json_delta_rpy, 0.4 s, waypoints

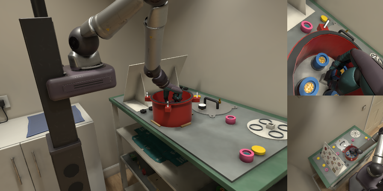R 428 -73 82, 0 2 -100, 100 -6 0, 20, tips 15 26 125, 24 61 126, 6 62 125, -10 43 56, -22 42 51. Base. Camera -138 -818 471, 45 83 -33, 86 -50 -8

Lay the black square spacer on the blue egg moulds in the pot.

{"arm": {"position": {"x": -0.6, "y": -0.2, "z": -17.6}, "rotation": {"roll": -0.1, "pitch": -0.1, "yaw": 0.0}, "grip": 0.06, "thumb": {"thumb_x": 1.1, "thumb_y": 12.9, "thumb_z": -3.1}, "index": {"index_x": -1.4, "index_y": -7.8, "index_z": -2.3}, "middle": {"middle_x": -0.5, "middle_y": -5.7, "middle_z": -2.1}, "ring": {"ring_x": -0.1, "ring_y": 0.2, "ring_z": -0.2}, "little": {"little_x": 0.4, "little_y": 0.0, "little_z": 0.1}}, "base": {"forward": -0.1, "left": -0.2, "turn_left": 0.0}}
